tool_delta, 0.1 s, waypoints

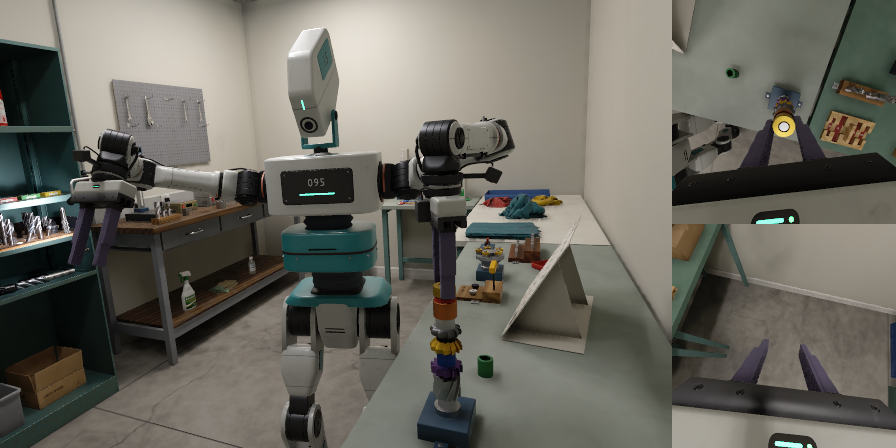R -524 205 872, -16 88 -44, -94 0 35, 56. L 174 268 746, 0 100 0, 0 0 -100, 38. Base. Camera 1325, -1 19 98, 100 7 0

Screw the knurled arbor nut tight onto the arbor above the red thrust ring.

R500501500 L500500499500500528490 B500500500
